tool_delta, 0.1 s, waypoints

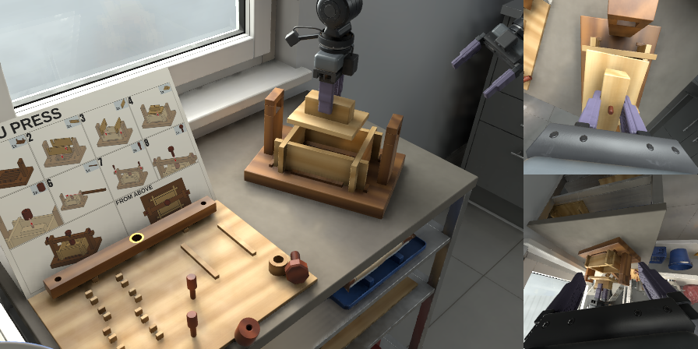R 490 557 1122, -71 66 -22, 52 30 -80, 94. L 152 564 1007, 0 100 0, 47 0 88, 35. Base. Camera 756, 1 60 80, 100 -2 0

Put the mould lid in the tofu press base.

R500501500 L497511522500500493465 B500500500
